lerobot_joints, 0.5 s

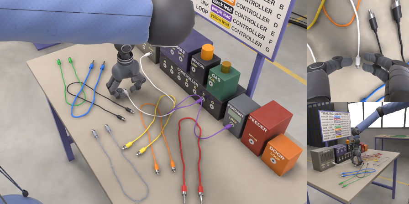R joints 82 41 -114 100 -57 -11 -11, 712 -228 15, 4 8 -100, -92 39 -1, 25, tips 0 -25 159, 15 23 160, -15 23 160. Torso joints 854. Base. Camera 93 -925 874, 53 47 -70, 66 -75 0
{"j1.pos": 81.5, "j2.pos": 41.2, "j3.pos": -114.1, "j4.pos": 100.1, "j5.pos": -56.7, "j6.pos": -11.0, "j7.pos": -10.5, "grip.pos": 16, "thumb_x.pos": 0.0, "thumb_y.pos": -24.6, "thumb_z.pos": 158.8, "index_x.pos": 15.2, "index_y.pos": 22.7, "index_z.pos": 160.4, "middle_x.pos": -15.2, "middle_y.pos": 22.6, "middle_z.pos": 160.1, "t1.pos": 854.4, "forward.pos": 0.0, "left.pos": 0.0, "turn_left.pos": 0.0}

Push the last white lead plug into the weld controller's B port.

{"j1.pos": 80.8, "j2.pos": 40.9, "j3.pos": -114.1, "j4.pos": 99.4, "j5.pos": -56.1, "j6.pos": -11.3, "j7.pos": -11.0, "grip.pos": 16, "thumb_x.pos": 0.0, "thumb_y.pos": -25.3, "thumb_z.pos": 158.6, "index_x.pos": 15.2, "index_y.pos": 22.8, "index_z.pos": 160.5, "middle_x.pos": -15.2, "middle_y.pos": 22.8, "middle_z.pos": 160.2, "t1.pos": 854.4, "forward.pos": 0.0, "left.pos": 0.0, "turn_left.pos": 0.0}
